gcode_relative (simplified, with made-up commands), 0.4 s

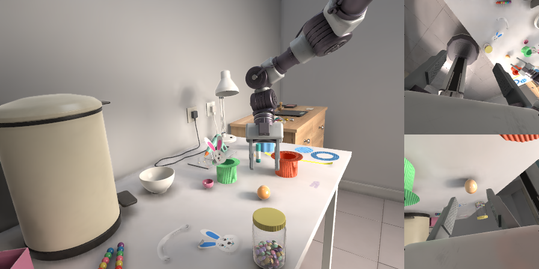R 255 -487 73, 12 61 -79, -98 19 0, 62. L 373 -58 500, 0 0 -100, 0 -100 0, 104. Camera 396 190 373, 5 -96 -26, -100 -4 -7

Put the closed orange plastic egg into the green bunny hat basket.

T1 G91 G1 X2.1 Y6.2 Z-8.3 A0.0 B0.0 C0.0 S48.5
